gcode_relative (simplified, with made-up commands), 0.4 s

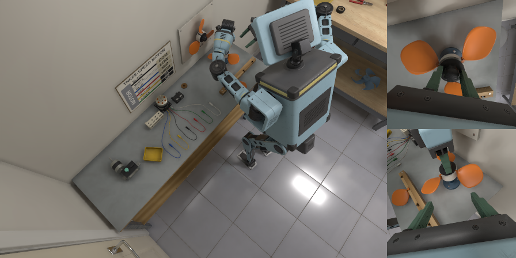R 535 -138 138, 24 68 -70, 94 -34 -1, 87. L 585 -5 110, 1 -1 -100, -25 -97 0, 40. Base. Camera -203 843 1406, 32 -22 -92, -62 -78 -3

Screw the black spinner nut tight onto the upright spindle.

T2 G91 G1 X0.0 Y0.0 Z0.0 A0.0 B0.0 C-31.2 S23.6
